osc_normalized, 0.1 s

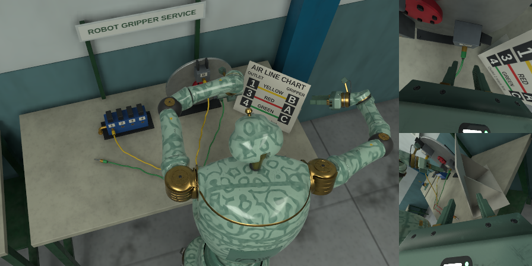R 541 -379 179, 29 88 -36, 73 -45 -51, 50. L 576 18 179, 34 5 -94, 16 -99 1, 36. Base. Camera -507 252 1647, 52 -6 -85, -7 -100 3

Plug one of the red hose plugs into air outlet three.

[0.000, 0.000, 0.000, 0.000, 0.000, 0.000, 0.09, -0.094, -0.087, -0.042, 0.000, 0.000, -0.171, 0.35, 0.000, 0.000, 0.000]
